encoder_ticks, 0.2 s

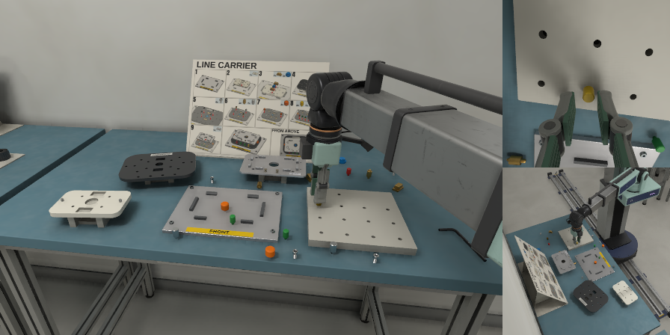R joints 67 90 127 113 0 -90 101, 320 -646 898, 0 0 -100, -20 98 0, 22. Torso joints 630. Base. Camera 385 -22 1279, 12 -88 -46, -99 -14 0
2814,3077,127,113,2048,1020,3198,22,630,0,0,2048

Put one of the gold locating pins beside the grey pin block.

2798,3086,138,125,2048,1011,3066,26,630,0,0,2048
